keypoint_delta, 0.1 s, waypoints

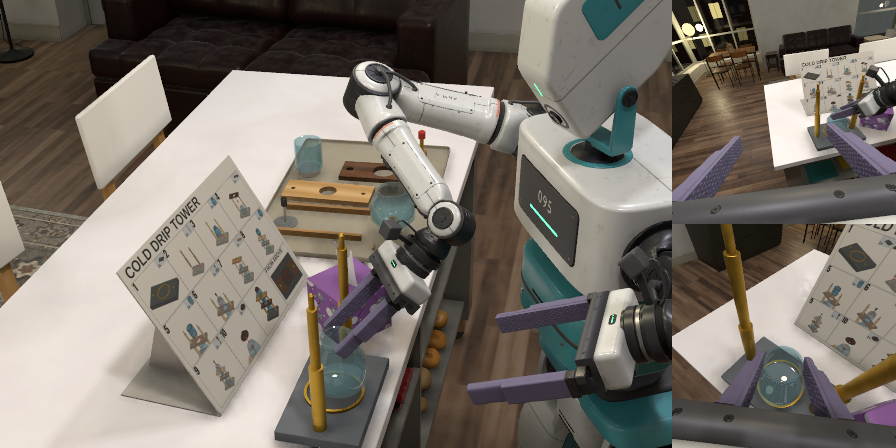R -35 914 1168, -71 68 -18, -25 0 97, 57. L 160 706 855, -84 42 34, 37 0 93, 128. Base. Camera 1055, -2 52 86, 100 4 0

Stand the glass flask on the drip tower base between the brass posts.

R492513502499499506501499495 L500500500500500499501500499 B500500500
